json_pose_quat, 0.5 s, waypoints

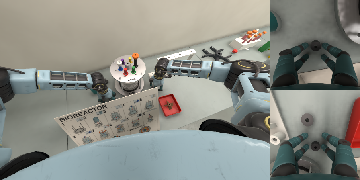R 446 -214 18, 0 0 -100, -100 -7 0, 34, tips 19 -25 131, 19 25 131, -19 25 131, -19 -25 131. L 405 120 18, 0 0 -100, -10 -99 0, 34, tips 19 25 131, 19 -25 131, -19 -25 131, -19 25 131. Base. Camera 118 -12 630, 47 -8 -88, -17 -99 0
{"right": {"position": [0.446, -0.214, 0.018], "rotation": [0.001, -0.733, 0.681, -0.002], "gripper": 0.034, "thumb": [0.019, -0.025, 0.131], "index": [0.019, 0.025, 0.131], "middle": [-0.019, 0.025, 0.131], "ring": [-0.019, -0.025, 0.131]}, "left": {"position": [0.405, 0.120, 0.018], "rotation": [0.002, 0.999, -0.050, -0.001], "gripper": 0.034, "thumb": [0.019, 0.025, 0.131], "index": [0.019, -0.025, 0.131], "middle": [-0.019, -0.025, 0.131], "ring": [-0.019, 0.025, 0.131]}, "base": [0.000, 0.000, 0.000]}

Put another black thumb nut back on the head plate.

{"right": {"gripper": 0.033, "index": [0.019, 0.024, 0.130]}, "left": {"rotation": [0.002, 0.999, -0.042, -0.001], "gripper": 0.018, "thumb": [0.019, 0.017, 0.131], "index": [0.019, -0.017, 0.131], "middle": [-0.019, -0.017, 0.131], "ring": [-0.019, 0.019, 0.131]}, "base": [0.000, 0.000, -0.001]}
